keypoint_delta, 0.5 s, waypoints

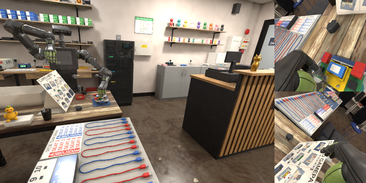R -710 138 1130, 0 100 0, 41 0 -91, 96, tips 15 -12 123, 21 106 124, 4 106 125, -13 107 122, -28 104 102. L -313 438 1115, 1 100 1, 23 -1 97, 0, tips 13 -36 123, 16 -58 125, 7 -44 66, -9 -40 59, -21 -39 53. Base. Camera 1244, 1 32 95, 100 -4 0

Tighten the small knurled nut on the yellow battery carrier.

R500500501 L501500506479501499516500498t500501500i500498500m500500502r500500502l500500502 B500500500
